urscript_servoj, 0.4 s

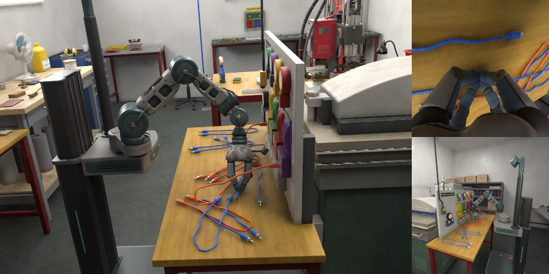R joints 59 -73 43 100 31 41 136, 528 -189 821, -5 -41 -91, -78 -56 29, 0, tips 0 -11 157, 8 0 159, 0 8 158, -10 0 158. Torso joints 583. Base. Camera 521 -1462 1522, -8 93 -36, 100 5 -7
servoj([1.0321, -1.2812, 0.7591, 1.7510, 0.5379, 0.7158, 2.3818])
rq_move(255)
set_thumb([0.000, -0.011, 0.157])
set_index([0.008, 0.000, 0.159])
set_middle([0.000, 0.008, 0.158])
set_ring([-0.010, 0.000, 0.158])
set_torso([0.583])
set_base([0.000, 0.000, 0.0000])

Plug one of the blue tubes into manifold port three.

servoj([1.0243, -1.2843, 0.7565, 1.7523, 0.5325, 0.7220, 2.3912])
rq_move(202)
set_thumb([0.000, -0.030, 0.158])
set_index([0.031, 0.000, 0.157])
set_middle([0.000, 0.031, 0.157])
set_ring([-0.031, 0.000, 0.157])
set_base([0.000, 0.000, 0.0003])
